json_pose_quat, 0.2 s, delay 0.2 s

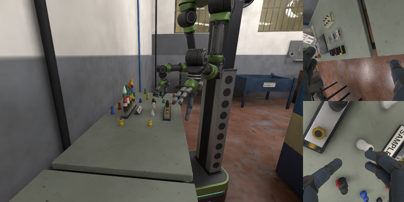R 313 -174 111, 31 12 -94, 88 34 33, 40, tips 0 -29 145, 12 28 147, -12 28 146. L 405 523 242, 52 49 -70, -51 -47 -72, 126, tips 0 75 145, 12 -74 147, -12 -74 147. Base. Camera 658 1074 462, -20 -93 -29, -98 21 0
{"right": {"position": [0.313, -0.174, 0.111], "rotation": [0.095, 0.556, 0.814, 0.137], "gripper": 0.040, "thumb": [0.000, -0.029, 0.145], "index": [0.012, 0.028, 0.147], "middle": [-0.012, 0.028, 0.146]}, "left": {"position": [0.405, 0.523, 0.242], "rotation": [0.357, -0.844, 0.370, -0.153], "gripper": 0.126, "thumb": [0.000, 0.075, 0.145], "index": [0.012, -0.074, 0.147], "middle": [-0.012, -0.074, 0.147]}, "base": [0.000, 0.000, 0.000]}

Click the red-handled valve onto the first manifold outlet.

{"right": {"position": [0.328, -0.204, 0.109], "rotation": [0.128, 0.772, 0.614, 0.098], "middle": [-0.012, 0.029, 0.147]}, "left": {"rotation": [0.357, -0.844, 0.369, -0.153]}}
